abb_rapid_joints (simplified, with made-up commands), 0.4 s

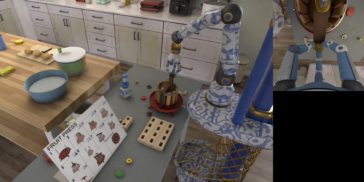R joints -9 4 -21 126 2 50 12, 384 -63 997, 0 0 -100, 90 -43 0, 22, tips 0 -19 146, 17 9 147, -15 11 146. Torso joints 534. Base. Camera 73 1051 1703, 38 -70 -61, -88 -47 -1
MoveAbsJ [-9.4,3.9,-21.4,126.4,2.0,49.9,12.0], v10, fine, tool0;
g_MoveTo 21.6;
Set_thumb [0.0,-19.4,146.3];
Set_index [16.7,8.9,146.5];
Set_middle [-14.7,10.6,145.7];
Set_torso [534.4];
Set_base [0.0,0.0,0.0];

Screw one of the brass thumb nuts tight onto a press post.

MoveAbsJ [-11.3,3.5,-23.3,126.7,1.9,49.9,65.5], v20, fine, tool0;
g_MoveTo 6.6;
Set_thumb [0.0,-6.5,140.5];
Set_index [-1.3,-1.8,136.2];
Set_middle [-0.2,-2.0,136.9];
Set_base [0.0,0.1,0.0];
